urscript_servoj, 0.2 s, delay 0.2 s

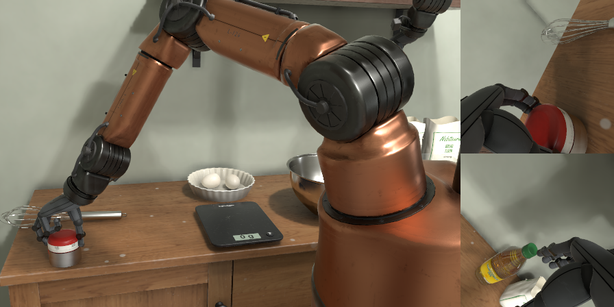R joints -18 25 -31 96 1 22 -13, 565 -261 1166, 0 0 -100, 100 0 0, 81, tips 13 -10 103, 18 89 104, 3 90 105, -11 90 102. L joints 19 61 -46 96 -9 -15 48, 376 586 847, 1 0 -100, -36 -93 -1, 55, tips 13 0 105, 20 -67 105, 5 -68 104, -9 -35 47. Torso joints 214. Camera -474 480 1280, 92 -26 -29, -26 -96 3
servoj([-0.3200, 0.4290, -0.5448, 1.6837, 0.0157, 0.3888, -0.2349]) # right
rq_move(0) # right
set_thumb([0.013, -0.010, 0.103]) # right
set_index([0.018, 0.089, 0.104]) # right
set_middle([0.003, 0.090, 0.105]) # right
set_ring([-0.011, 0.090, 0.102]) # right
servoj([0.3370, 1.0708, -0.8003, 1.6828, -0.1541, -0.2691, 0.8292]) # left
rq_move(82) # left
set_thumb([0.013, 0.000, 0.105]) # left
set_index([0.020, -0.067, 0.105]) # left
set_middle([0.005, -0.068, 0.104]) # left
set_ring([-0.009, -0.035, 0.047]) # left
set_torso([0.214])

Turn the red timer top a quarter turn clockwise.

servoj([-0.3267, 0.4337, -0.5489, 1.6783, 0.0130, 0.3923, -0.2282]) # right
servoj([0.5278, 1.0001, -0.6327, 1.6671, -0.5410, -0.4258, 0.7032]) # left
rq_move(129) # left
set_thumb([0.014, -0.036, 0.101]) # left
set_index([0.018, -0.051, 0.102]) # left
set_middle([0.005, -0.054, 0.101]) # left
